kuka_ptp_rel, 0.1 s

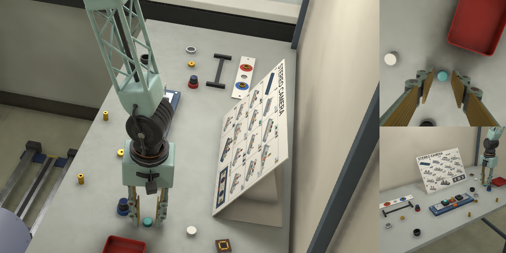R joints 7 47 116 0 17 73, 712 -80 830, 0 0 -100, -98 -18 0, 42. Torso joints 165. Base. Camera 889 -829 1851, -9 74 -67, 98 19 8

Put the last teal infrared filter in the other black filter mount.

PTP_REL {A1 0.00, A2 0.00, A3 -0.01, A4 0.01, A5 0.05, A6 -0.01}
GRIP(1.9)
